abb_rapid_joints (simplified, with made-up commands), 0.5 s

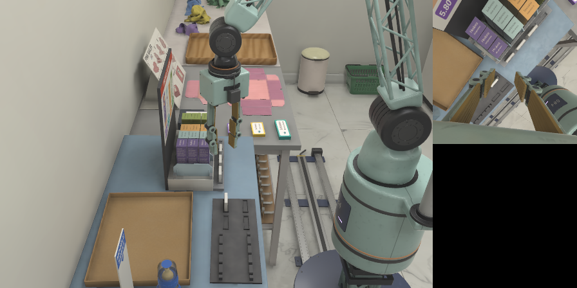R joints 0 15 131 -2 34 -120, 545 -5 187, 0 -2 -100, -85 -52 1, 56. Torso joints 63. Camera 556 1067 914, 1 -83 -56, -100 -1 0
MoveAbsJ [-0.1,15.3,130.8,-1.6,33.8,-120.0], v10, fine, tool0;
g_MoveTo 56.0;
Set_torso [62.9];

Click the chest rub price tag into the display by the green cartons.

MoveAbsJ [-7.8,18.4,132.7,-0.1,28.8,-164.2], v200, fine, tool0;
